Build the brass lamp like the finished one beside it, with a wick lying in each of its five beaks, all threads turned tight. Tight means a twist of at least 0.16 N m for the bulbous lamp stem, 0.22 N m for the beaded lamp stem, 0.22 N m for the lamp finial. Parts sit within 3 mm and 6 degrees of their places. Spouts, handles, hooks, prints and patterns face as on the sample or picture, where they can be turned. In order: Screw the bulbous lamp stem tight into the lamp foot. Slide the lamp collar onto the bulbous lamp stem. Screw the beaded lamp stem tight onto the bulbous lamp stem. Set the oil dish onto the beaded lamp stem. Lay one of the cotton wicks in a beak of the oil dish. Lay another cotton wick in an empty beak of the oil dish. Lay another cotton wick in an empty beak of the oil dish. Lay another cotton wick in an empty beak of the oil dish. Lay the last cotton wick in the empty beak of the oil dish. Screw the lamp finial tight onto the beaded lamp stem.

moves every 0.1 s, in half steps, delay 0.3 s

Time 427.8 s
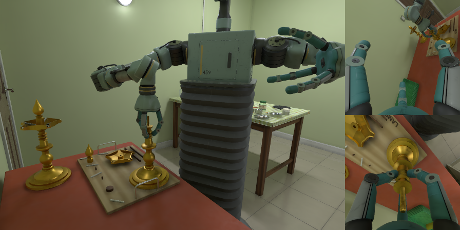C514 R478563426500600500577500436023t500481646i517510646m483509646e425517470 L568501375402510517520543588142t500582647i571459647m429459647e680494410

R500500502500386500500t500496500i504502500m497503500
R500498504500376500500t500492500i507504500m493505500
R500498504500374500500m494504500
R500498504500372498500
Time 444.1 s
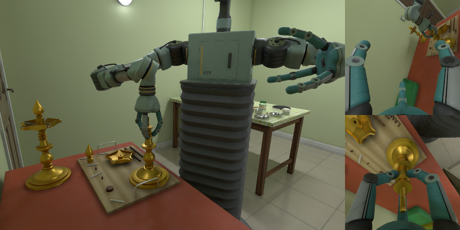C514 R478564426500600501580500441023t500481645i517509646m483510645e425516471 L568501375402510517520543588142t500582647i571459647m429459647e680494410

R500496502500434500500t500497500i502501500m498502500
R500498502500408500500t500497500i503501500m497502500
R500498504500388500500t500492500i506503499m494504500
R500498504500378500500t500494501i506503500m494503501
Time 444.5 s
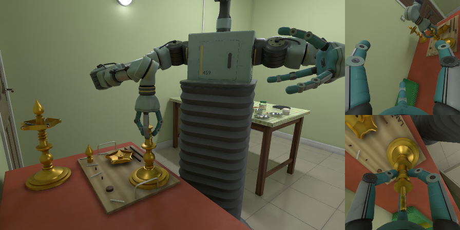C514 R478563426500600500591500459029t500478645i520512647m481511646e424514470 L568501375402510517520543588142t500582647i571459647m429459647e680494410

R500496504500376500500i504503500
R500498504500376500500t500498501
R500498504498376500500
R500498502498374500500m499500500
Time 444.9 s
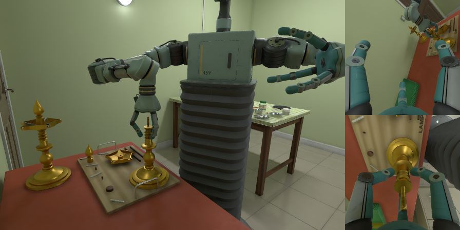C514 R478563426500600500595500530042t500471646i525514646m476514647e423507469 L568501375402510517520543588142t500582647i571459647m429459647e680494410

R500496502500374500500
R500496502500374500500
R500498504500376500500
R500498504500376498500
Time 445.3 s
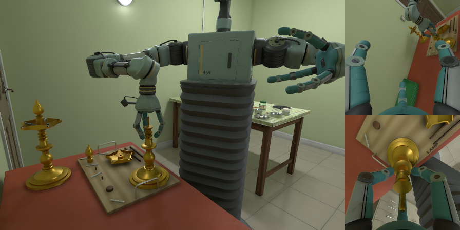C514 R478563426499600500545501589043t500470647i526515646m475515647e422501468 L568501375402510517520543588142t500582647i571459647m429459647e680494410

R500498504500376500500
R500498502500376500500
R500498502500376500500
R498498502500374500500
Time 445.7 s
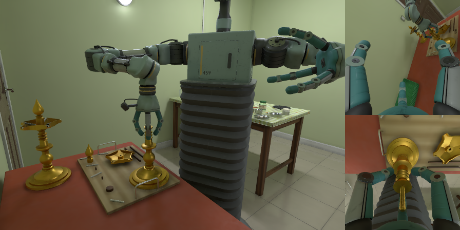C514 R478563426500600500469500595043t500470647i526515646m474515647e422494467 L568501375402510517520543588142t500582647i571459647m429459647e680494410

R498498502500374500500
R500498502500374498500
R500496504500376498500e505460490
R500496504498376498500
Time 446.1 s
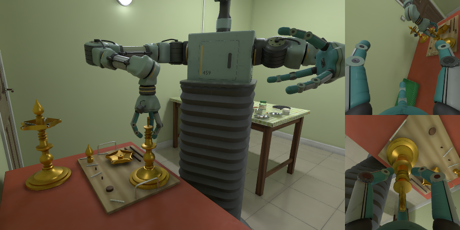C514 R478563426500600500406500535043t500470647i526515646m474515647e422488465 L568501375402510517520543588142t500582647i571459647m429459647e680494410

R500496502498376500500
R500500502500374500500
R500500502500374500500
R500498502500376500500
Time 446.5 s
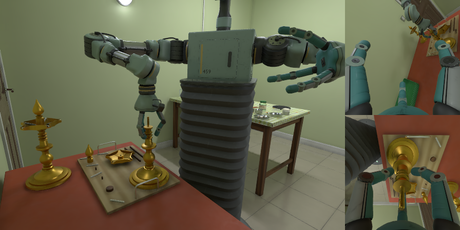C514 R478563426500600500409500459043t500470647i526515646m474515647e423481464 L568501375402510517520543588142t500582647i571459647m429459647e680493410

R500498504498378500500
R500496504500390500500
R500496504500410500500
R500498502500444500500
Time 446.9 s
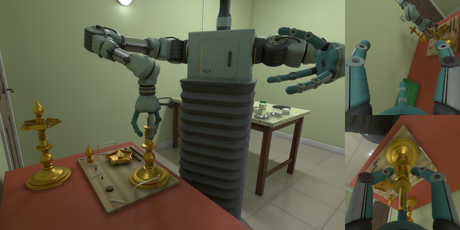C514 R478563426500600500456500410043t500470647i526515646m474515647e425475461 L568501375402510517520543588142t500582647i571459647m429459647e680493410

hold
hold
hold
Rt500504500i497498500m504498500
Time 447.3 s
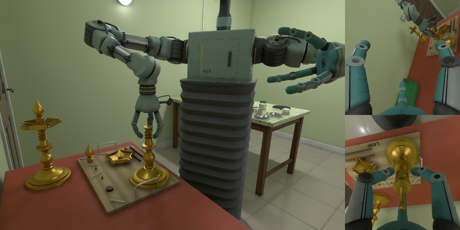C514 R478563426500600500497500400043t500470647i526515646m474515647e426472460 L568501375402510517520543588142t500582647i571459647m429459647e680493410

Rt500512500i490494500m511494500
Rt500512500m511494500
Rt500505500i491495500m505497500
Rt500500499i496497500m501499499
Rt500508496i493496496m510494495
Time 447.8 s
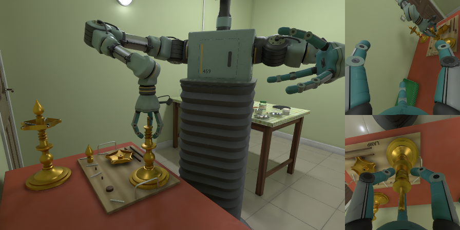C514 R478563426500600500497500400031t500477647i521512647m480512647e426472460 L568501375402510517520543588142t500582647i571459647m429459647e680493410

Rt500519491i481489488m523487487
Rt500523489i477487484m527485483
R500496504500504500500i477486485m527485483
R500496504500528500500m526484483
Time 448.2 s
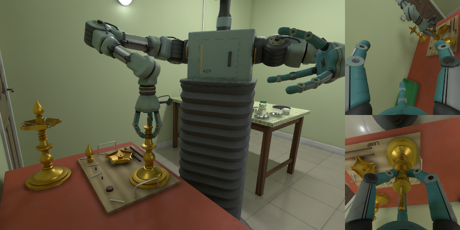C514 R478563426500600500497500400024t500480646i517510646m482510647e426472460 L568501375402510517520543588142t500582647i571459647m429459647e680493410

R500496502500556500500
R500496502500588500500t500520490i477487486m524484484
R500496502500608500500
R500496504500620500500
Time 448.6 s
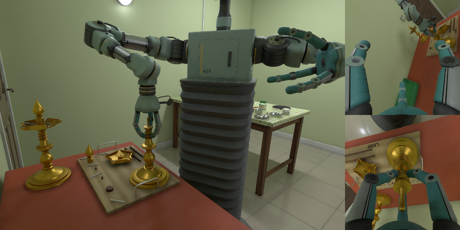C514 R478564426500600501481501402023t500480646i517509646m484511647e425474461 L568501375402510517520543588142t500582647i571459647m429459647e680493410

R498496504500622500500
R498496504500622500500i477488486m523484485
R500496504500622500500
R500496504500624500500
